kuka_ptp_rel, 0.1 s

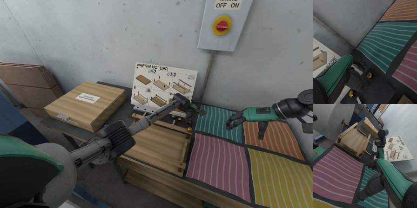R joints 48 32 -30 75 78 -89 -63, 533 -180 169, 1 0 -100, 9 100 0, 96, tips 15 -12 123, 21 106 124, 4 106 125, -13 107 122, -28 104 102. L joints 50 6 -42 51 28 -51 8, 645 48 48, 0 -1 -100, -94 35 0, 31, tips 15 -24 124, 24 -70 125, 7 -70 125, -10 -41 66, -21 -39 59. Torso joints 336. Base. Head 22 38. Camera 99 32 602, 70 30 -65, 37 -93 -2

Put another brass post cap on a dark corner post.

L: PTP_REL {A1 -0.08, A2 -0.30, A3 -0.01, A4 -1.00, A5 0.01, A6 0.85, A7 -0.31}
